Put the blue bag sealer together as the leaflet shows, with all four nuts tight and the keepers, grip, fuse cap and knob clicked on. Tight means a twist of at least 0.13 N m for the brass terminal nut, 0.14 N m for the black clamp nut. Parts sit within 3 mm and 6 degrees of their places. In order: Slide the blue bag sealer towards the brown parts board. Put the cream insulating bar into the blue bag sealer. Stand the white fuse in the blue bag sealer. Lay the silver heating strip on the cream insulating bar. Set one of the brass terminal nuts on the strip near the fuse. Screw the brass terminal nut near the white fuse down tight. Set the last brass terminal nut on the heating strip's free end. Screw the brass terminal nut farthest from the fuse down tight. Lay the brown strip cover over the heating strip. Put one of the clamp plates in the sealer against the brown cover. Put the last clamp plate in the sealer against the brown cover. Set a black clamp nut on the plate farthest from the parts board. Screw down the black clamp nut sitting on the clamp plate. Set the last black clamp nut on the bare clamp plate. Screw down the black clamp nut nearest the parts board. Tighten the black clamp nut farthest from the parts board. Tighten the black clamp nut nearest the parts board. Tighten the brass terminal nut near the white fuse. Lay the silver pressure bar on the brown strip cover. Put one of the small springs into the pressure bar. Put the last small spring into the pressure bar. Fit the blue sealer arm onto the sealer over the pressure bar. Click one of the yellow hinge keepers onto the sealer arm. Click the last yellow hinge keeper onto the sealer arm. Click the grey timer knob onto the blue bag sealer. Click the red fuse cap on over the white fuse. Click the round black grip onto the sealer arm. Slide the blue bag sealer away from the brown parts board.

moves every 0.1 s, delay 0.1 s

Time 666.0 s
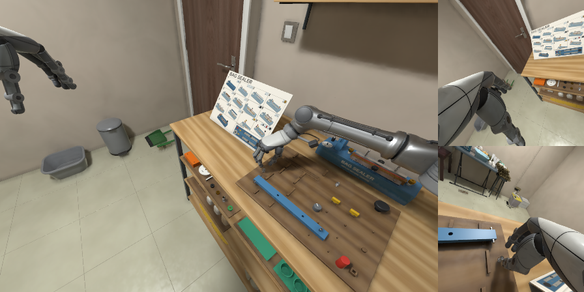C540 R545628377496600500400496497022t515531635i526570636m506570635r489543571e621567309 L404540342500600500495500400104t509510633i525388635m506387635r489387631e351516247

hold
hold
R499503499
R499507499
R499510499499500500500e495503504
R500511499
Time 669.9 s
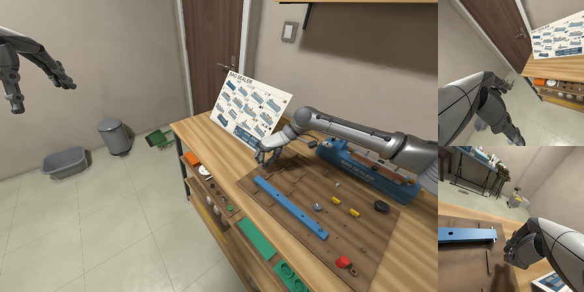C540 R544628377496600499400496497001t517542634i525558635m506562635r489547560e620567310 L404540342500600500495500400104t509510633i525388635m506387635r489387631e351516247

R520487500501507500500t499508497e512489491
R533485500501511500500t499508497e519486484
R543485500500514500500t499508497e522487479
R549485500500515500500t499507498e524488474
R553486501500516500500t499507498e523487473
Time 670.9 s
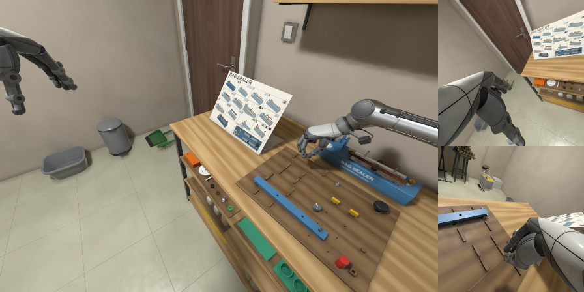C540 R587616379496600502410496543001t517542634i525558635m506562635r489547560e639555289 L404540342500600500495500400104t509510633i525388635m506387635r489387631e351516247

R553490501500517499500t499507498
R552490501500517499500t498507498e508490483
R552490501500517500500t498508497i500497499e507490485
R553490501500517500500t498508497e506491486 Le499505505
R553492501500518500500t498508497e504491488
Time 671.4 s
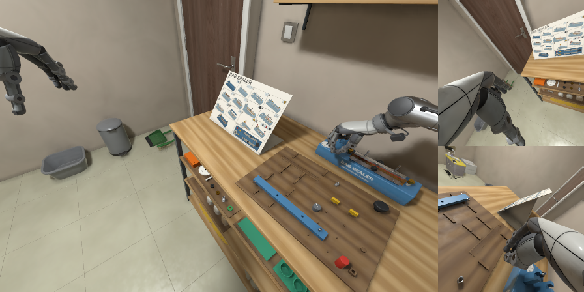C540 R614612380496600502428496569001t517542634i526558635m506562635r489547560e645551278 L403540342500600500495500400104t509510633i525388635m506387635r489387631e351516247

R553493501501518499500t498507498
R551492501501517499500t498507498
R548494500500516499500t498507498
R539496501500513499500t498507498
R527500501500509499500t498507498
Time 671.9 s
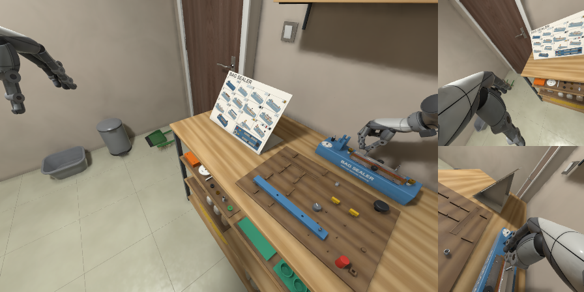C540 R642608382498600503454496589001t517542634i526558635m506562635r489547560e647547273 L403540342500600500495500400104t509510633i525388635m506387635r489387631e351516248

R516501500501505499500t498507497
Rt498507497i499498499
R501499499500501500500t498507498
Rt498507498
Rt498507498
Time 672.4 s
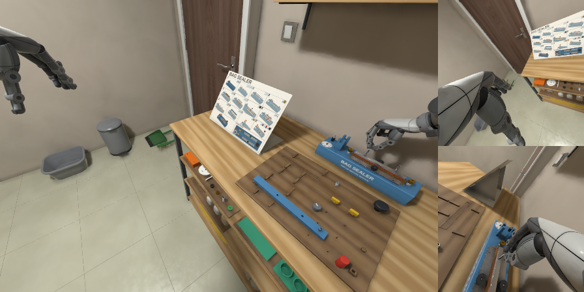C540 R647608382498600504459496591001t517542634i526558635m506562635r489547560e647547272 L403540342500600500495500400104t509510633i525388635m506387635r489387631e351516247

R498500499t498507498
R496500498t498507498
R496500498t498507498
Rt498507497
Rt498507497
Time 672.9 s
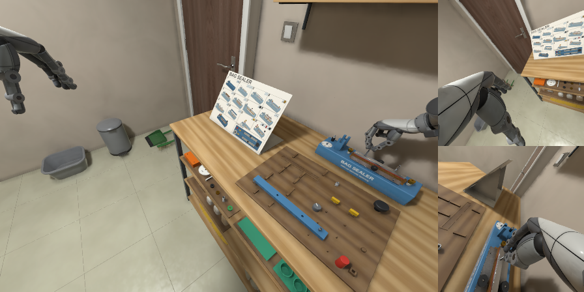C540 R646609382498600504459496591001t517542634i526558635m506562635r489547560e647547272 L403540342500600500495500400104t509510633i525388635m506387635r489387631e351516247

Rt498507498
Rt497507498
R499499499t497507498
Rt497507498
R498499499t497507498
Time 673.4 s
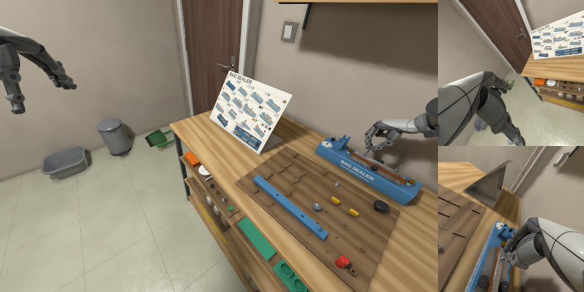C540 R646609382498600504459496591001t517542634i526558635m506562635r489547560e647547272 L403540342500600500495500400104t509510633i525388635m506387635r489387631e351516247

R498498499t497507498
Rt497507498m500495498
Rt497507498
R499499499t497507498
Rt497507497
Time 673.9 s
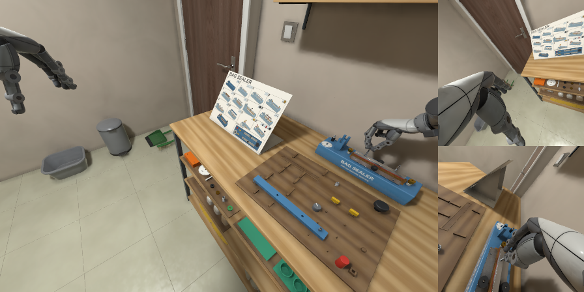C540 R645609382498600504459496591001t517542634i526558635m506562635r489547560e647547272 L403540342500600500495500400104t509510633i525388635m506387635r489387631e351516247

R501502499501499500500t497507497
R502506499t497507498
R501509499t497507498
R500511499t497507498
R500511499t497507498
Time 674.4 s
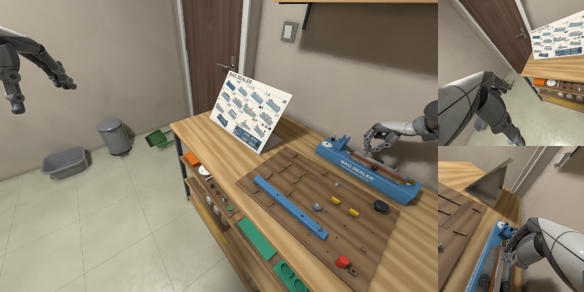C540 R646613382498600505458495590001t517542634i526558635m506562635r489547560e647549273 L403540342500600500495500400104t509510633i525388635m506387635r489387631e351516247

R500511499t497507498
R500510499t497507498
R499508499t497507497
R499504499t497508497
Rt497507498
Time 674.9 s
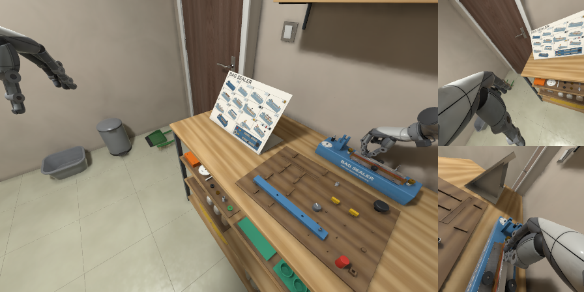C540 R646617382498600505458495591001t517542634i526558635m506562635r489547560e647551273 L403540342500600500495500400104t509510633i525388635m506387635r489387631e351516247

Rt497507498
Rt497507498
Rt497506498i499499500m500496498
Rt499502499i500499500m500499499
Rt500499500i500500499m500501500
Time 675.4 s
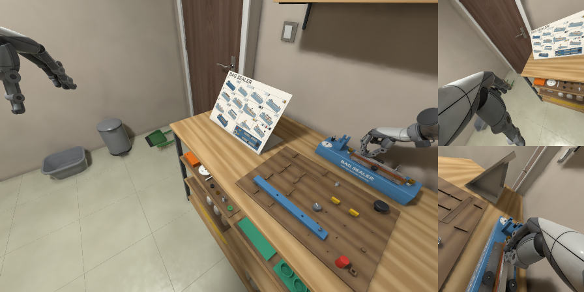C540 R646618382498600505458495591002t517542634i526559636m507562635r489547560e647551273 L403540342500600500495500400104t509510633i525388635m506387635r489387631e351516247

Ri500500499
Rt500499500i500501500m500501500
Rt500499500i500502500m500501500
Rt500497500i500504500m500503500
Rt499493500i500509500m500507500r500499503
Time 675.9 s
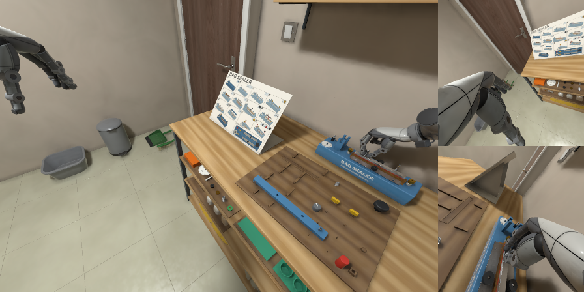C540 R646618382498600505458495591006t517540635i526560635m506564635r489547560e647551273 L403540342500600500495500400104t509510633i525388635m506387635r489387631e351516247

Rt499493500m500507500r500497507
Rm500503500r500497507
Rr500498506
Rt500499500m500498500r500499504
Ri499501500r500500503
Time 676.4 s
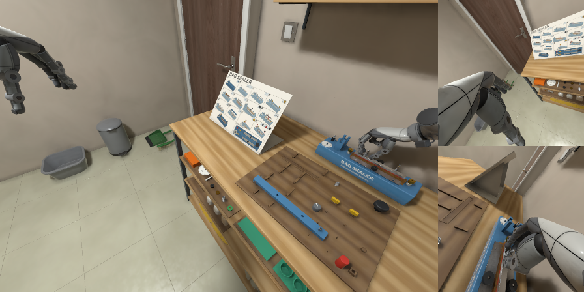C540 R646618382498600505458495591020t516533634i526569635m506570635r489543570e647551273 L403540342500600500495500400104t509510633i525388635m506387635r489387631e351516247

hold
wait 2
R499498499
R499490499
R497482497500499500500e500491500
R487479490500494500500e501486494
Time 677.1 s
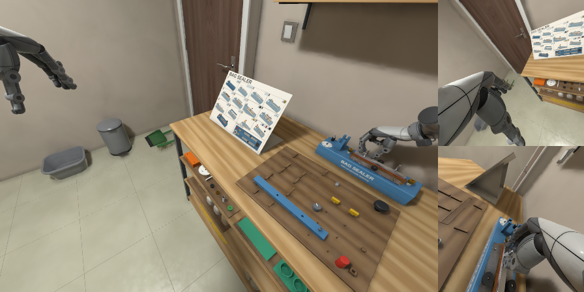C540 R646615382498600504458495590021t516532634i525569635m506569635r489544571e647551273 L403540342500600500495500400104t509510633i525388635m506387635r489387631e351516247

R475482482500488500500
R466494476500483500500
R462507474499481500500
R460518473499480500500
R460524473499480501500
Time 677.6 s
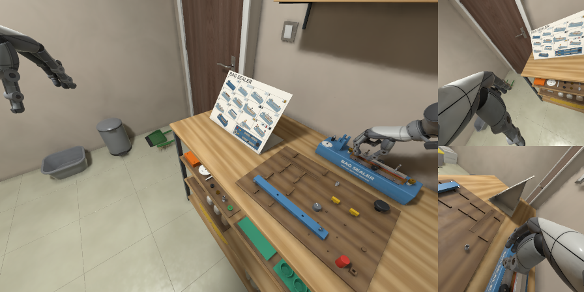C540 R631612372498600504437496577021t516532634i525569635m506569635r489544571e649545267 L403539342500600500495500400104t509510633i525388635m506387635r489387631e351516248

R461527473499480501500
R465526476499482501500
R474523482500487500500
R483517488500492500500
R492509494
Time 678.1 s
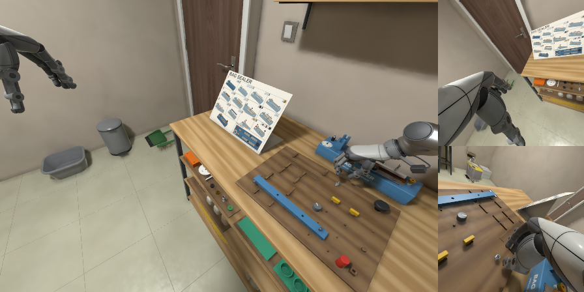C540 R614626360497600502416496555021t516532634i525569635m506569635r489544571e650550265 L403539342500600500495500400104t509510633i525388635m506387635r489387631e351516248

hold
hold
hold
R499503499
R498507500
R498510500
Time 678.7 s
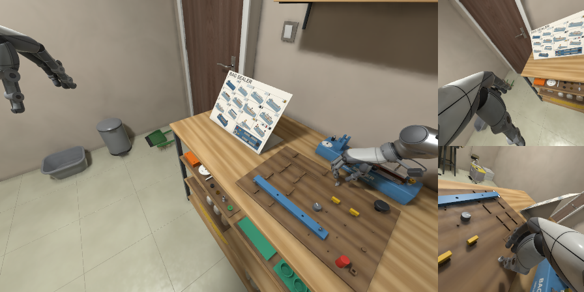C540 R613628360497600502416496554021t516532634i525569635m506569635r489544571e649551266 L403539342500600500495500400104t509510633i525388635m506387635r489387631e351516248

R499512500
R500512499e498504504
R500512499
R500510499
R499509498
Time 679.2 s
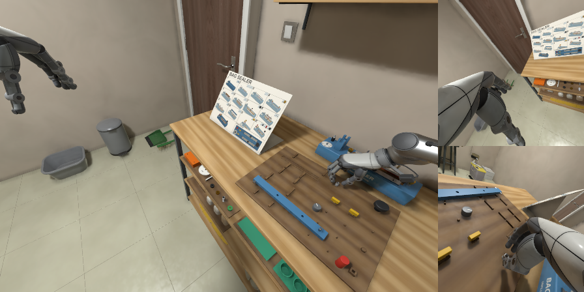C540 R613634360497600502416496554021t516532634i525569635m506569635r489544571e649554267 L404540342500600500495500400104t509510633i525388635m506387635r489387631e351516247

R499504499
hold
hold
R500499499
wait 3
R500499499
hold
hold
Rt501504500i500498500m500497500
Rt501506500i500496500m500495500
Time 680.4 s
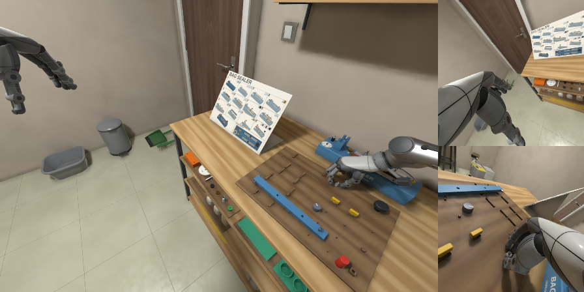C540 R613637360497600502416496554021t516532634i525569635m506569635r489544571e649555267 L403540342500600500495500400104t509510633i525388635m506387635r489387631e351516247

Rm500495500
Rt501505500i500496500m500495500
Rt501505500i500496500m500495500
Ri500496500m500495500
Rt500501500i500496500m500495500
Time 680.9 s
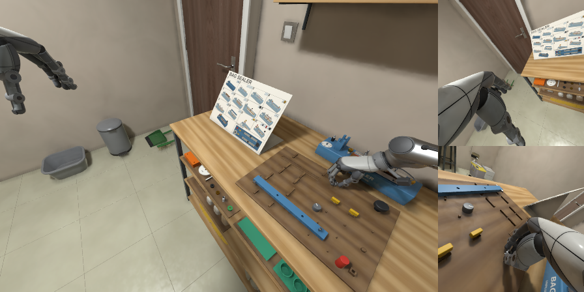C540 R613637360497600502416496554006t517540635i525564635m506562636r489544571e649555267 L403540342500600500495500400104t509510633i525388635m506387635r489387631e351516247

Rt500503499i500499500m500499499
Rt501508497i500499499m500498498r500500499
Rt501511497i499498499m500497498r500500497
R500497499t501509497m500496498
R500493499t500507498i499495498r500500497
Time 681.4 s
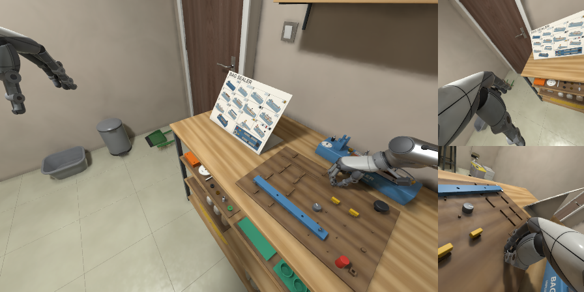C540 R613637360497600502416496554002t517543634i526563635m507559635r489544570e649555267 L403540342500600500495500400104t509510633i525388635m506387635r489387631e351516247

R500488499t500506498i499493498r500500497
R499484499t500506498r500500497
R499483500t500503499i499495499m500501501r500501497
R500485500t500504499i499495498r500501497
R500490499t500504499r500501498
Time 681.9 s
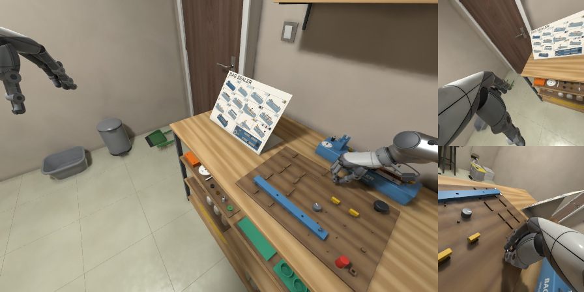C540 R613631360497600502416496554001t517543634i526563636m506558634r489544565e649552266 L403540342500600500495500400104t509510633i525388635m506387635r489387631e351516248

Rt500504499r500501499
R500499499500499501500
hold
R500499499500500500500
R502495499500501500500
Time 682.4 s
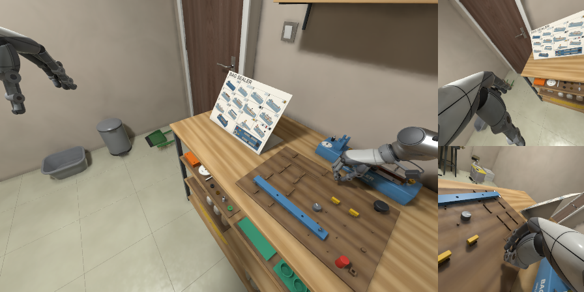C540 R613629360496600502416496554001t517543634i526563635m506558635r489545563e649552266 L403540342500600500495500400104t509510633i525388635m506387635r489387631e351516248

R507488500500502500500
R518482500500504500500
R532477500499508500500
R543474500499511499500
R549475501499512499500e501488494
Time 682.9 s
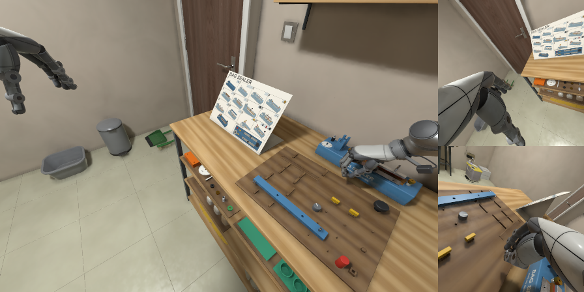C540 R621622360496600502419496559001t517543634i526563635m506558635r489545563e650549263 L404540342500600500495500400104t509510633i525388635m506387635r489387631e351516247

R553476501499513499500e500489496 Le498505505
R553479501499513500500e499491498
R552482501499513499500t500505498
R551484501499512499500t500505498
R542488501499510499500t500505498i498495498
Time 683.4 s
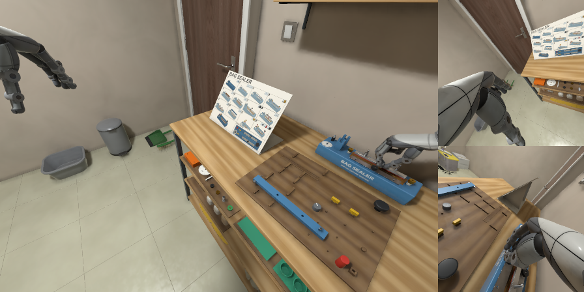C540 R647611361497600501435498576001t517543634i526563635m506558635r489545563e650543261 L403539342500600500495500400104t509510633i525388635m506387635r489387631e351516248

R530494500500508499500t500505498i498494498
R517499500500505499500t500506498r500500499
R507500499t500505499r500501499
R501499499t500504499
Rt500504499r500500501
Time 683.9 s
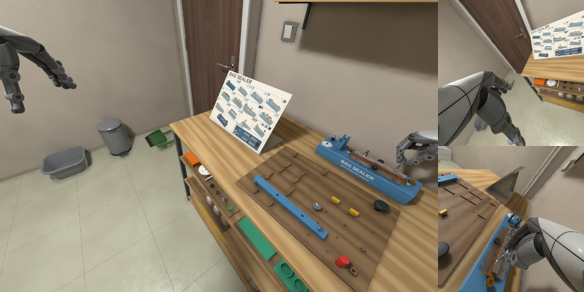C540 R662608362497600500444498583001t517543634i526563635m506558635r489546562e650544262 L403539342500600500495500400104t509510633i525388635m506387635r489387631e351516248

Rt500504499
Rt500504499
R499500499t500505498i499495498
R499503499500500499500t500505498
R499506499t499505499
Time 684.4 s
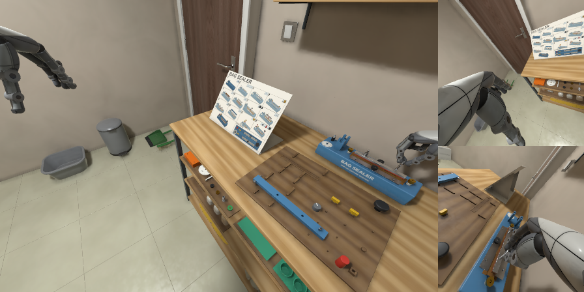C540 R662608362498600500444499583001t517543634i526563635m506558635r489546563e650544262 L403539342500600500495500400104t509510633i525388635m506387635r489387631e351516248

R499509499t499504499
R499511499t499504499
R499512499t499504499
R499511499t499505499
R499509499t499505499
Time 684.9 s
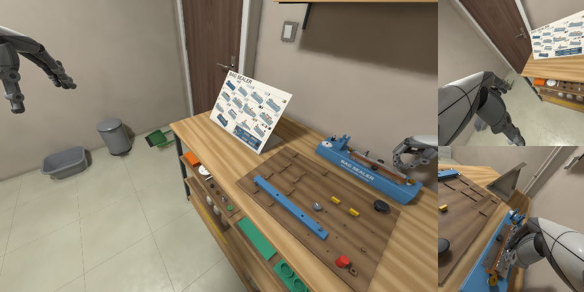C540 R662614362498600500444499583002t517543634i526563635m506558635r489546563e650546263 L403539342500600500495500400104t509510633i525388635m506387635r489387631e351516248

R499508499t499505498
Rt499505498
Rt499504498
Rt499504499
Rt499504499
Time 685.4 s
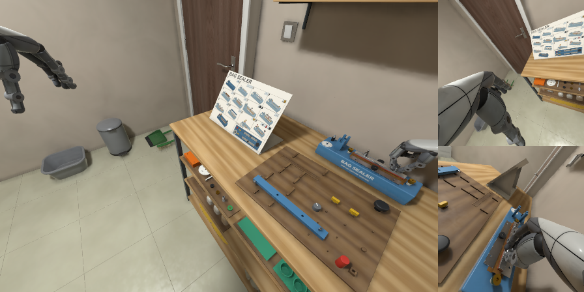C540 R661617362498600500444499583001t517543634i526563635m506558635r489546563e650547263 L403539342500600500495500400104t509510633i525388635m506387635r489387631e351516248

Rt499505499
Rt499505498
Rt499504498i499495499
Rt500502499i499498499
Rt500500501i500500499
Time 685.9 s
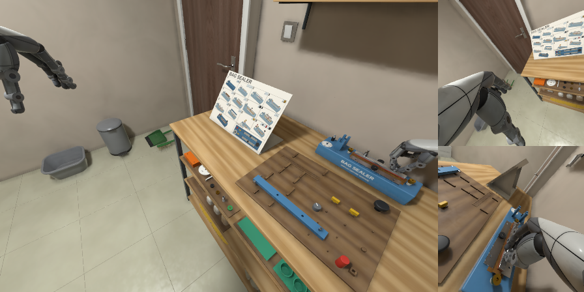C540 R661617362499600500444499583001t517543634i526563635m506558635r489546563e650547263 L403539342500600500495500400104t509510633i525388635m506387635r489387631e351516248

Rt500499501i500501500
Rt500499500m500502500
Rt500499499i500501500
Rt500498499i500501499m500503500
Rt499493500i500506500m500508501r500499501
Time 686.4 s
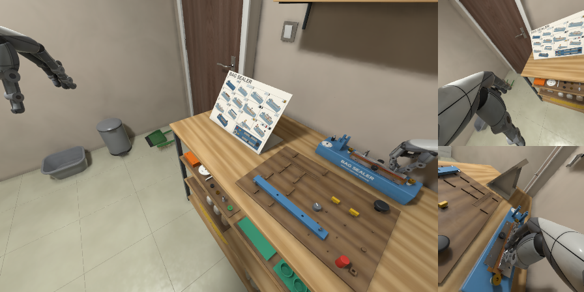C540 R661617362499600500444499583004t517541634i526565635m506559635r489546563e650547263 L403539342500600500495500400104t509510633i525388635m506387635r489387631e351516248

Rm500508500r500498505
Rm500505500r500499506
Ri499500500r500499505
Rt500499500i499498500r500500503
Ri500497500r500500502
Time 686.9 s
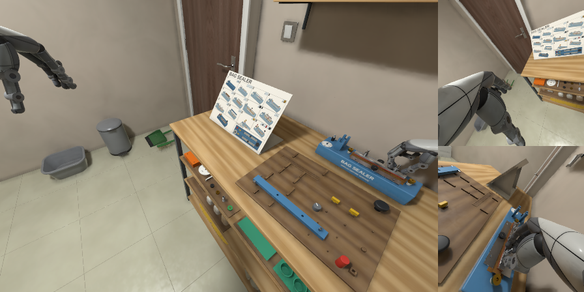C540 R661617362499600500444499583018t516535634i526571635m506567635r489544569e650547263 L403539342500600500495500400104t509510633i525388635m506387635r489387631e351516248

Ri500497500
hold
R499494499
R499488499
R500478499
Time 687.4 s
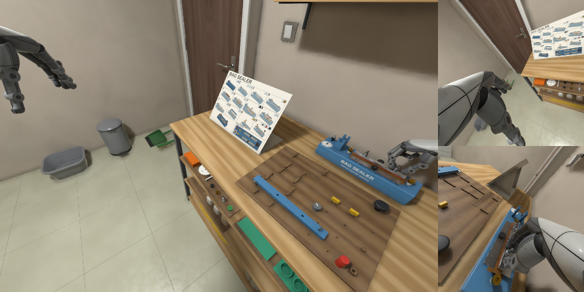C540 R661617362499600500444499583017t516534634i525567635m506567635r489544571e650547263 L403539342500600500495500400104t509510633i525388635m506387635r489387631e351516248

R500471499
R499471500
R499477500
R499487499
hold
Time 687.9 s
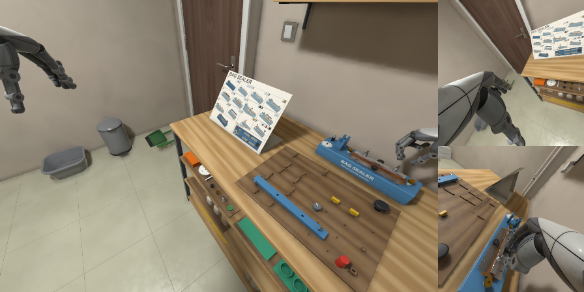C540 R661605362499600500444499583017t516534634i525567635m506567635r489544571e650543262 L403539342500600500495500400104t509510633i525388635m506387635r489387631e351516248

hold
hold
B498505500
B494516500
B489530499
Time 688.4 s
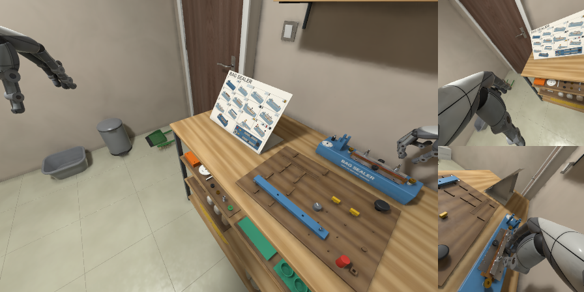C541 R661605362498600500444499583017t516534634i525567635m506567635r489544571e648542261 L403539342499600500495500400104t509510633i525388635m506387635r489387631e349516247

B484543499
B481552499
B480557500
B480556500
B481551499
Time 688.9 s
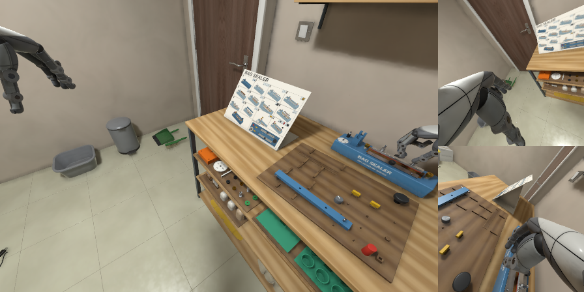C540 R661603362499600500444499583017t516534634i525567635m506567635r489544571e653542262 L403539342500600500495500400104t509510633i525388635m506387635r489387631e355516249

B485542499
B490529500
B495514500
R504502500
hold
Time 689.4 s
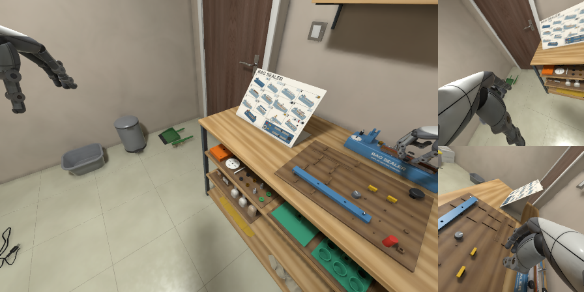C540 R662603362499600500444499583017t516534634i525567635m506567635r489544571e652543262 L404540342501600500495500400104t509510633i525388635m506387635r489387631e353517249

hold
hold
hold
hold
hold
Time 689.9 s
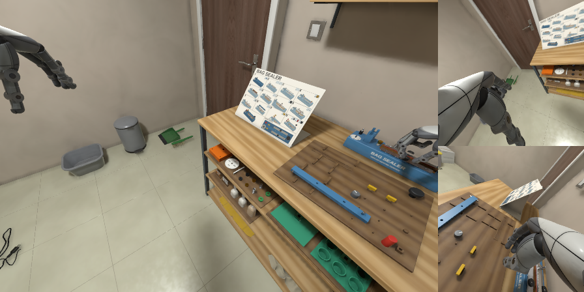C540 R662603362499600500444499583017t516534634i525567635m506567635r489544571e650542262 L403539342500600500495500400104t509510633i525388635m506387635r489387631e351516248

hold
hold
hold
R490500497500506500500t499497500i500503500m500504500
R481503496501513499500t499493500i500507500m500507500
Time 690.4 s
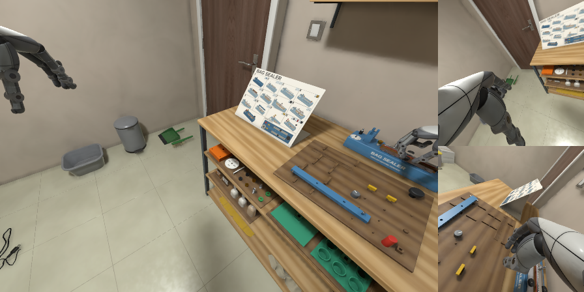C540 R661604362498600500445499584017t516534634i525567635m506567635r489544571e650543262 L403539342500600500495500400104t509510633i525388635m506387635r489387631e351516248

R469507493501520499500t498491500i500509501m500509501
R461510491502525499500t499491500i500509501m500509501
R457512491502527500500i500506500
R457512492503526501500
R458513492503524501500
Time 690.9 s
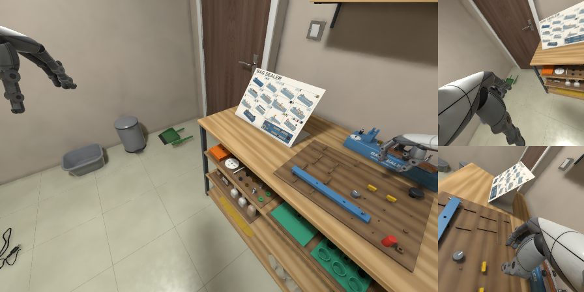C540 R645609359500600501483499598040t514523634i525579636m506579636r489544571e651535250 L403539342500600500495500400104t509510633i525388635m506387635r489387631e351517249

R456516491502526501500
R452517491503530501500
R449519491503533501500e503535517
R446520491503535501500
R446522490503535501500
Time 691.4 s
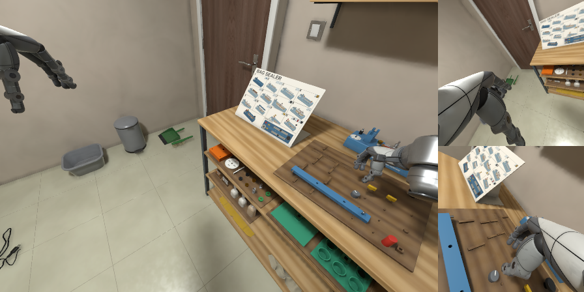C540 R621617355501600505534495594041t514522634i525580636m506580636r489544571e652541250 L403539342500600500495500400104t509510633i525388635m506387635r489387631e351517249

R448521491503534501500
R456520491502529501500
R468517493501521500500
R482511496500512500500
R492506498
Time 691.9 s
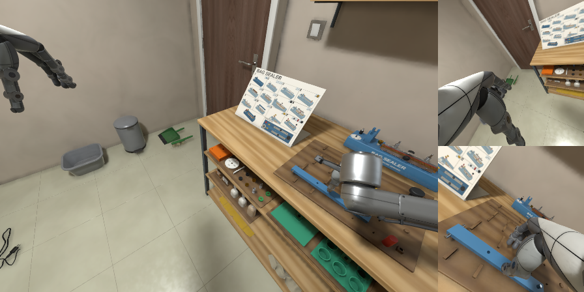C540 R599627350502599510575491566041t514522634i525580636m506580636r489544571e647568270 L403539342500600500495500400104t509510633i525388635m506387635r489387631e351517249

hold
hold
hold
hold
R502503499499501500500
R503507499498501500500
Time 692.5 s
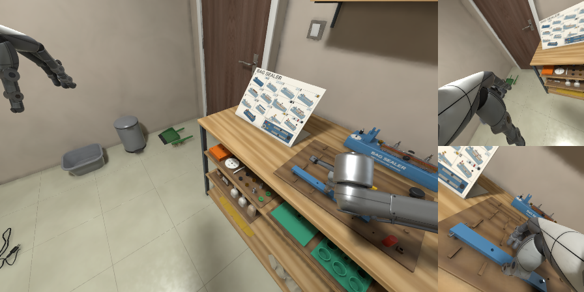C540 R598628350502600509576492564041t514522634i525580636m506580636r489544571e646572272 L403539342500600500495500400104t509510633i525388635m506387635r489387631e351517249

R502511499
R500512499
R500511499e498505501
R500508499e499502501
R500504499
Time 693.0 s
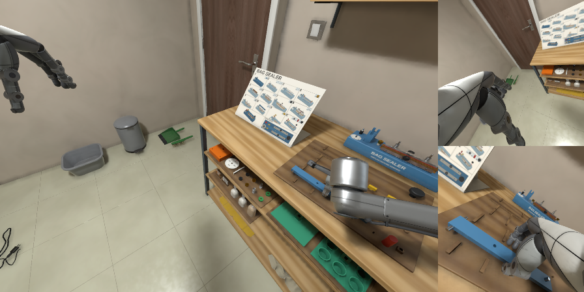C540 R598634350502600507576493564041t514522634i525580636m506580636r489544571e645574272 L403539342500600500495500400104t509510633i525388635m506387635r489387631e351517248

hold
hold
Rt501503500i500498500m500497500
Rt501506500i500495500m500494500
Ri500495500m500494500
Rt501505500i500495500m500494500
